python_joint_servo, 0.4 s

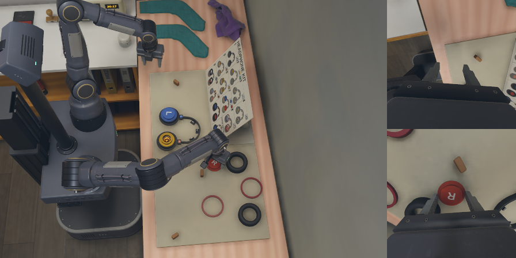R joints 5 60 28 66 -47 70 -23, 600 -122 33, 0 0 -100, -83 56 0, 68. L joints 25 5 13 113 -24 60 -105, 360 331 143, 0 0 -100, 97 -26 0, 58. Torso joints 459. Base. Camera 441 -787 1706, 4 44 -90, 100 -8 1
right.servo_j([0.080, 1.041, 0.484, 1.151, -0.815, 1.220, -0.401])
right.gripper.move(0.068)
left.servo_j([0.432, 0.088, 0.221, 1.968, -0.420, 1.049, -1.839])
left.gripper.move(0.058)
torso.move(0.459)
base.move(0.000, 0.000, 0.000)

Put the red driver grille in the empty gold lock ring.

right.servo_j([0.083, 1.047, 0.480, 1.156, -0.818, 1.208, -0.398])
